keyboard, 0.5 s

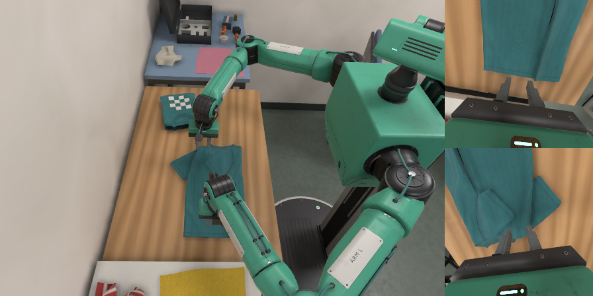R -32 905 780, -3 100 -1, -100 -3 -2, 32. L 25 913 449, -2 100 0, 100 2 1, 35. Base. Camera 999, 4 76 65, 100 -5 0

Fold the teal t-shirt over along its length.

R> a80 f33 s18 l1 L> a61 f30 w1 l1
